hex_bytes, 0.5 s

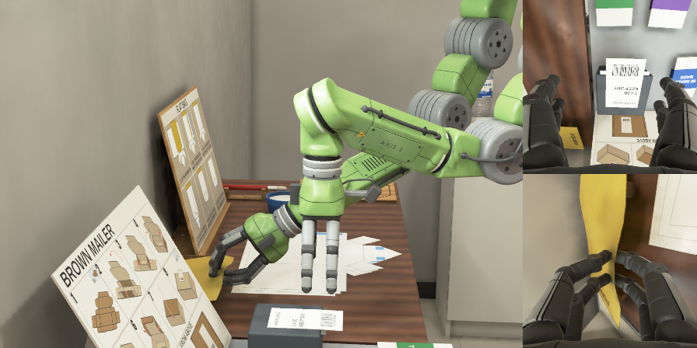R -80 562 1541, -79 61 8, 61 79 -6, 0, tips 18 -5 146, 18 8 146, -18 7 146, -18 -6 146. L 93 467 1293, 0 100 0, -10 0 -99, 126, tips 18 74 147, 18 -74 147, -18 -74 147, -18 74 147. Base. Camera 617, 0 24 97, 100 0 0

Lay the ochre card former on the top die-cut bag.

7A26FB4539738FD8A2FF080080F7FA8007E37F48007EE7FA80081D7F08047FD7FD800800800000800800800800800800800800800800800800800800800
